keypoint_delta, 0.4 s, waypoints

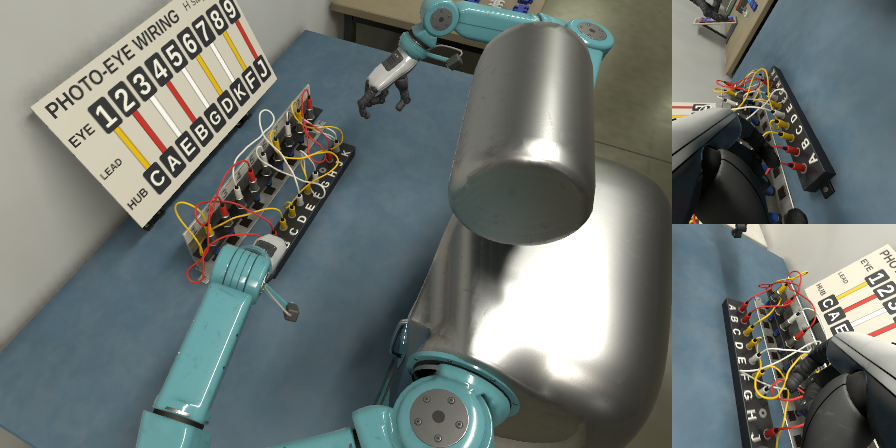R 100 676 807, 0 100 0, -94 0 -34, 40, tips 15 10 115, 15 85 117, 6 44 74. L -134 739 434, -25 96 8, -30 0 -95, 27, tips 16 -17 107, 16 -76 107, 7 -43 74. Base. Camera 909, 0 80 60, 100 0 0

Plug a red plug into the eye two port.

R500500500496500498504500502t500500500i500500500m500500500 L489493446559509469564509492t499508508i499492509m500500499 B500500500
